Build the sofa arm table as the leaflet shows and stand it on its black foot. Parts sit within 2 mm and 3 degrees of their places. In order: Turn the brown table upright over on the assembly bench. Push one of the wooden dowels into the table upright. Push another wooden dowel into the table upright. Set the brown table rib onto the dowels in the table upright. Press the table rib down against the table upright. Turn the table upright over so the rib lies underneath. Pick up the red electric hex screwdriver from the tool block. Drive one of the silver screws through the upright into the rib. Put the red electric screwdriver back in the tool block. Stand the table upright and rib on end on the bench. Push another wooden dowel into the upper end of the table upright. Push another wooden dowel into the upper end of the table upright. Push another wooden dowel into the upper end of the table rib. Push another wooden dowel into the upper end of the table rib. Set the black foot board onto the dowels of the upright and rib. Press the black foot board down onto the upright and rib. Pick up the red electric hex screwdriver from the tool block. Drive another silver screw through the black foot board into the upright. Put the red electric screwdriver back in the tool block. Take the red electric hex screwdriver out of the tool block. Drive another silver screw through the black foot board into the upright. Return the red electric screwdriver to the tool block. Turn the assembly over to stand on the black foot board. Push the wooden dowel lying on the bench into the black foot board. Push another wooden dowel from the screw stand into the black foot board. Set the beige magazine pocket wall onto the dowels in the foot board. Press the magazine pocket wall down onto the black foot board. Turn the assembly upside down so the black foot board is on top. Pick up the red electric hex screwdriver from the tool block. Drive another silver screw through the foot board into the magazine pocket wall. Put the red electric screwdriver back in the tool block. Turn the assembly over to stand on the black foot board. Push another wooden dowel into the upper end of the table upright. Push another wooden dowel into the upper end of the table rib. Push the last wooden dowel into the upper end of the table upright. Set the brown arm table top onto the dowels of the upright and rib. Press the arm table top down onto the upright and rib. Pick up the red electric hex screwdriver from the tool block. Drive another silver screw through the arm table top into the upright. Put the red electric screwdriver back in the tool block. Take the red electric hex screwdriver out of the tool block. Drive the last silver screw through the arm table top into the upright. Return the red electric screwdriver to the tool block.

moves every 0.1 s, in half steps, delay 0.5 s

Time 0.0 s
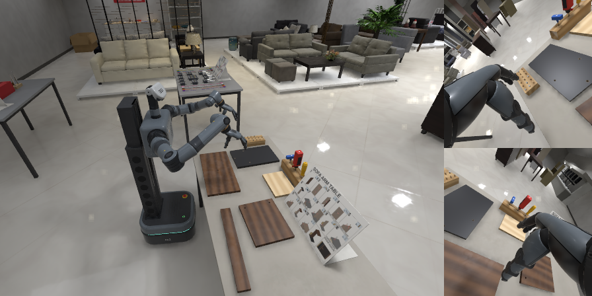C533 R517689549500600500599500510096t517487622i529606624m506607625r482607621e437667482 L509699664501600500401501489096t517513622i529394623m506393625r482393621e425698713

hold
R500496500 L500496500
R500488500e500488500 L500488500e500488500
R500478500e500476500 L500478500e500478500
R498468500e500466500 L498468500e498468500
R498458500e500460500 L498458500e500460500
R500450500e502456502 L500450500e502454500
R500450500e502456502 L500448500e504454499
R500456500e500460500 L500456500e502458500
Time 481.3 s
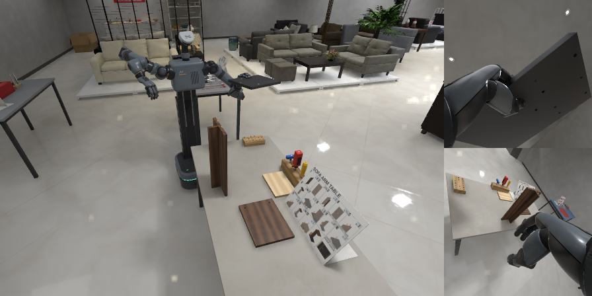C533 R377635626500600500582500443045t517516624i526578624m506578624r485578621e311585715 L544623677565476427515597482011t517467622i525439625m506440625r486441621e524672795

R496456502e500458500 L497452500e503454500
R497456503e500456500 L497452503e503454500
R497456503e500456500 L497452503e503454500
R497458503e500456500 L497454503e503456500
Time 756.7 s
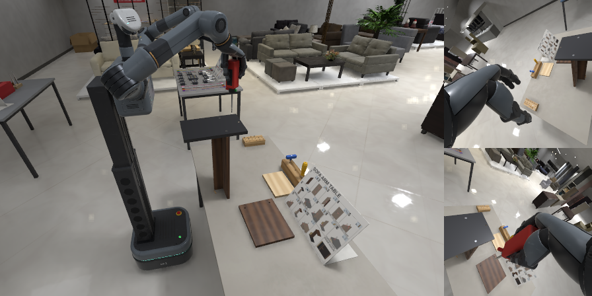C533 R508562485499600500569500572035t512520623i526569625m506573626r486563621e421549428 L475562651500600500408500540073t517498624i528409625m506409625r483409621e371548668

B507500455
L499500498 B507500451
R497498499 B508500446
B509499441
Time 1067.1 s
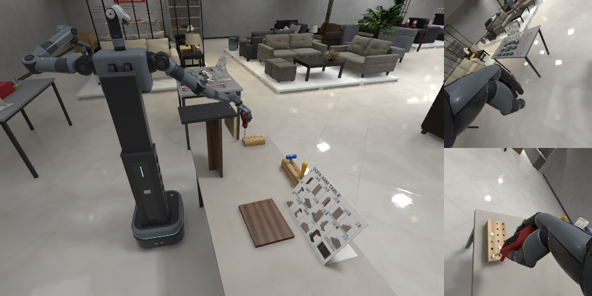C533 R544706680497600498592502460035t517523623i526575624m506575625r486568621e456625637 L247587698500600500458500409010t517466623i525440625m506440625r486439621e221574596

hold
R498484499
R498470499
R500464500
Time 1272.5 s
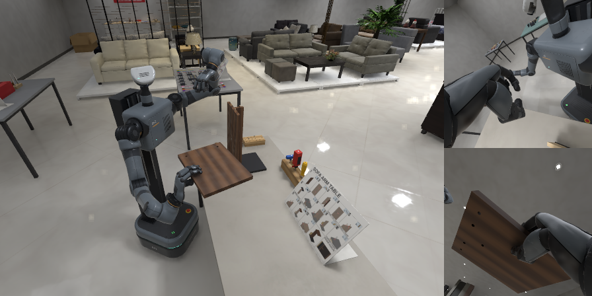C533 R473645439583478552479403494011t517534622i525562625m506561625r486561621e386704477 L468608571493599491560511579007t517470608i525437609m506456575r487460567e480629650

R499454502e505460503 L497458501e500458500
R499456502e505460503 L496460502e500460500
R498462503e502462504 L498466503e498464503
R498472503e503466507 L499476502e499470506
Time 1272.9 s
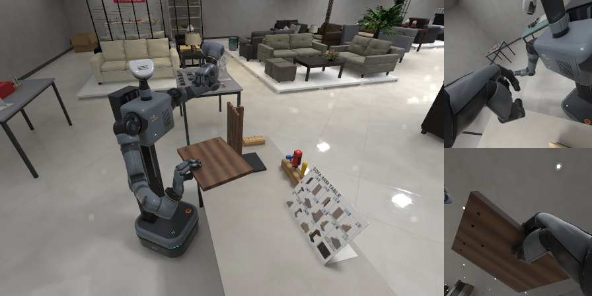C533 R473637439583478552479403494011t517534623i525562625m506561625r486561621e386696477 L468599571493599491560511579007t517470608i525437609m506456575r487460567e480620650

R499482502e503480507 L499486502e498482503
Re503494502
hold
L499496502
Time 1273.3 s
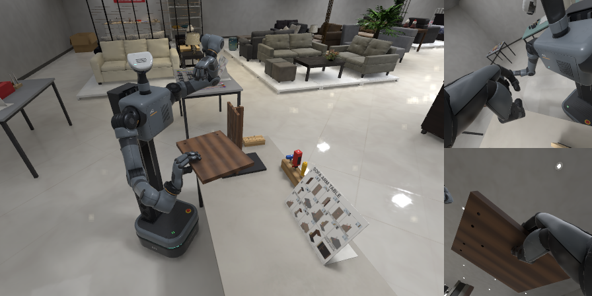C533 R473629439583478552478403494011t517534623i525562625m506561625r486561621e386689477 L468591571493599491560511579007t517470608i525437609m506456575r487460567e480613650

hold
hold
B501500498
B508500487
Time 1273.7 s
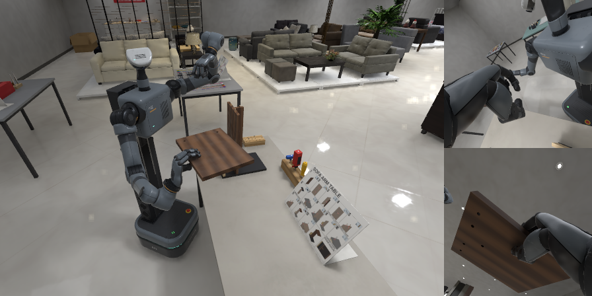C533 R473626439583478552479403494011t517534623i525562625m506561625r486561621e386684477 L468589571493599491560511579007t517470608i525437609m506456575r487460567e479609651

B519499469
R501500494 B530499452
R504504489 L508502486 B535498447
R504504491 B535499448
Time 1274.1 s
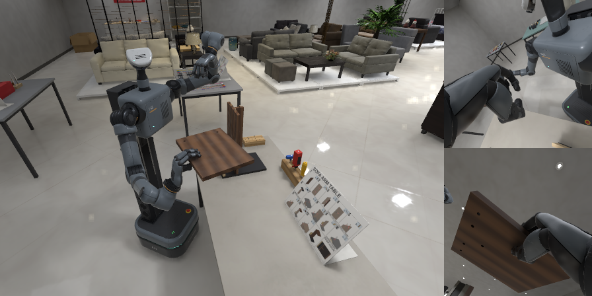C533 R473626439583478552479403494011t517534623i525562625m506561625r486561621e386684477 L468589571493599491560511579007t517470608i525437609m506456575r487460567e479609651

B531499454
R492488510501500496500 B523500466
L490496516 B510500484
R496490513 B502500501
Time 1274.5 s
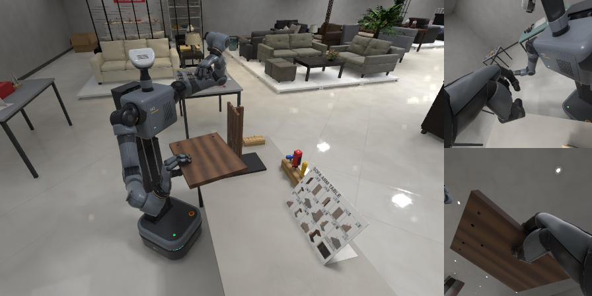C533 R464626422589478540478403497011t517534623i525562625m506561625r486561621e383684471 L478589553492599491570511570007t517470608i525437609m506456575r487460567e499609631

R498490514 B500500513
B501500523
R506496502 B503500534
L504502500 B504500543
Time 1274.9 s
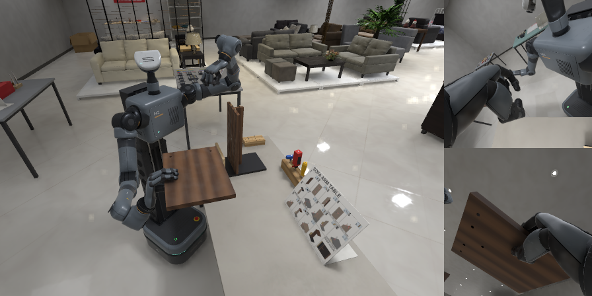C533 R457627408593479530478402498011t516534623i525562625m506561625r486561621e381684467 L485589536491599493577511562007t517470608i525437609m506456575r487460567e513609614

R506498502 L503500503 B504500553
R501494507 B505500561
B506501568
R499494506500498496500t506541478 B506501572
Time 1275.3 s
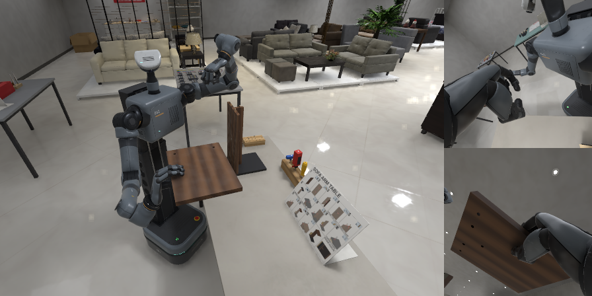C533 R465626413591478535478403497011t516534623i525562625m506561625r486561621e385684466 L485589543492599492574511566007t517470608i525437609m506456575r487460567e512609617

R501496503 B507501577
R500496503500500497500 L499500502 B507501579
B507501579
B507501579
